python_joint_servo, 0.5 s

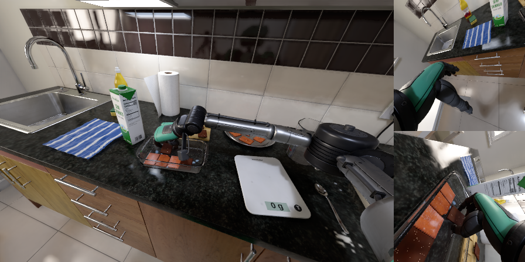R joints 89 45 -85 102 63 -46 -9, 594 -69 932, 43 -13 -89, 41 91 7, 25, tips 15 19 124, 15 74 125, 7 44 67, -10 41 59, -22 41 54. L joints -36 74 89 123 92 -97 17, 350 426 1137, 0 0 -100, -100 0 0, 96, tips 15 12 123, 21 -106 124, 4 -106 125, -13 -107 122, -28 -104 102. Torso joints 225. Base. Head -19 25. Camera 153 -29 1295, 79 -29 -55, -32 -95 5
right.servo_j([1.558, 0.780, -1.476, 1.785, 1.099, -0.808, -0.151])
right.gripper.move(0.025)
right.move_thumb(0.015, 0.019, 0.124)
right.move_index(0.015, 0.074, 0.125)
right.move_middle(0.007, 0.044, 0.067)
right.move_ring(-0.010, 0.041, 0.059)
right.move_little(-0.022, 0.041, 0.054)
left.servo_j([-0.626, 1.298, 1.555, 2.145, 1.608, -1.702, 0.304])
left.gripper.move(0.096)
left.move_thumb(0.015, 0.012, 0.123)
left.move_index(0.021, -0.106, 0.124)
left.move_middle(0.004, -0.106, 0.125)
left.move_ring(-0.013, -0.107, 0.122)
left.move_little(-0.028, -0.104, 0.102)
torso.move(0.225)
base.move(0.000, 0.000, 0.000)
head.move(-0.324, 0.441)

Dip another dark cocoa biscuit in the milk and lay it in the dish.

right.servo_j([1.558, 0.780, -1.476, 1.784, 1.100, -0.808, -0.152])
right.gripper.move(0.030)
right.move_thumb(0.015, 0.015, 0.124)
right.move_index(0.015, 0.076, 0.125)
right.move_ring(-0.010, 0.041, 0.060)
right.move_little(-0.021, 0.040, 0.054)
